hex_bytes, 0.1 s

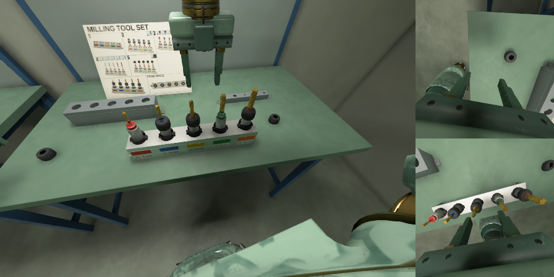R -12 172 319, 0 100 0, 99 0 14, 58. L -511 267 171, 1 100 -1, 1 1 100, 62. Base. Camera 419, 0 78 63, 100 0 0

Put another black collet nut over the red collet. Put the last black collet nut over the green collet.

8248FB80980680571A74A8538B88D6802809735700800800800
